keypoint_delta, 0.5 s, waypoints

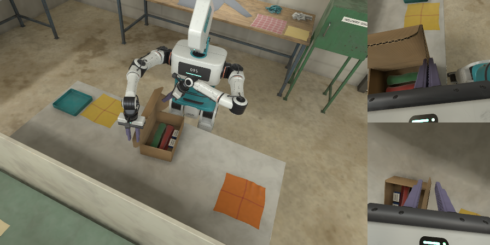R -196 1069 793, 0 100 -5, -98 1 18, 36. L -47 1092 1132, -60 78 17, 28 0 96, 2. Base. Camera 1327, 5 75 65, 100 -7 0

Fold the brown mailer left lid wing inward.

R500503500464499506535499493 L500500500500500496502499504 B500500500
